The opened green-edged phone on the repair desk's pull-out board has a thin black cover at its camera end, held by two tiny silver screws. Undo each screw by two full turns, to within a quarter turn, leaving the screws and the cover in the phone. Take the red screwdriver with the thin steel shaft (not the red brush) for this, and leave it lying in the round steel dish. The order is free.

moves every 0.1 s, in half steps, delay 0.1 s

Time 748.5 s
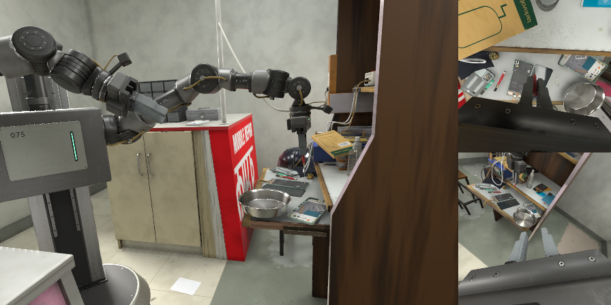C512 R462511412585552513541451423028e349486375 L564553470508600497456501410008e484489487

L533510514
L519506509
hold
hold
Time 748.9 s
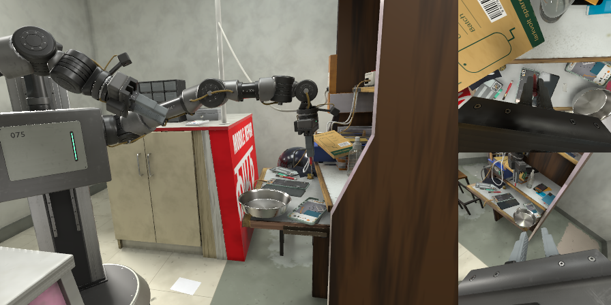C512 R462511412585552513541451423028e349486375 L569554472508600499454503411008e488498488

hold
hold
hold
L497502499502522499500
L495502498503546501500
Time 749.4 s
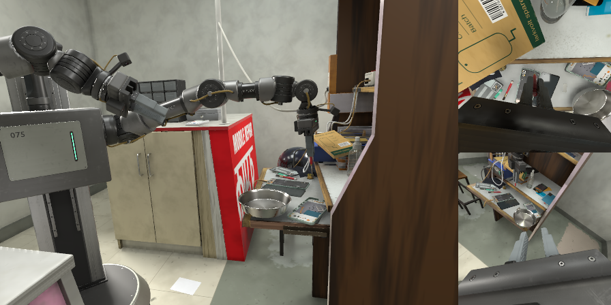C512 R462511412585552513541451423028e349486375 L569554472508600499454503411008e488498488

L490504498505578502500
L490504498508598503500
L488506499508612503500
L488506499508614503500
